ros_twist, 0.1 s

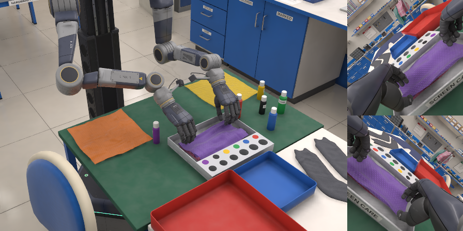R 566 1 47, 20 5 -98, 97 14 21, 29, tips 15 25 125, 21 69 126, 4 69 125, -12 69 122, -27 72 109. L 564 188 47, 20 -5 -98, -97 14 -20, 30, tips 15 -24 124, 21 -69 125, 4 -69 126, -13 -70 121, -27 -72 110. Base. Camera 1478 -718 958, -66 48 -57, 58 81 0

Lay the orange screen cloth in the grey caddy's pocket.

right_twist: {linear: {x: -0.011, y: 0.002, z: 0.073}, angular: {x: 0.00, y: 0.10, z: 0.00}}
right_gripper: {position: 0.029}
right_thumb: {thumb_x: 0.000, thumb_y: 0.000, thumb_z: 0.000}
right_index: {index_x: 0.000, index_y: 0.000, index_z: 0.000}
right_middle: {middle_x: 0.000, middle_y: 0.000, middle_z: 0.000}
right_ring: {ring_x: 0.000, ring_y: 0.000, ring_z: 0.000}
right_little: {little_x: 0.000, little_y: 0.000, little_z: 0.000}
left_twist: {linear: {x: -0.013, y: 0.002, z: 0.071}, angular: {x: 0.00, y: 0.10, z: 0.00}}
left_gripper: {position: 0.030}
left_thumb: {thumb_x: 0.000, thumb_y: 0.000, thumb_z: 0.000}
left_index: {index_x: 0.000, index_y: 0.000, index_z: 0.000}
left_middle: {middle_x: 0.000, middle_y: 0.000, middle_z: 0.000}
left_ring: {ring_x: 0.000, ring_y: 0.000, ring_z: 0.000}
left_little: {little_x: 0.000, little_y: 0.000, little_z: 0.000}
cmd_vel: {linear: {x: 0.000, y: 0.000}, angular: {z: 0.00}}
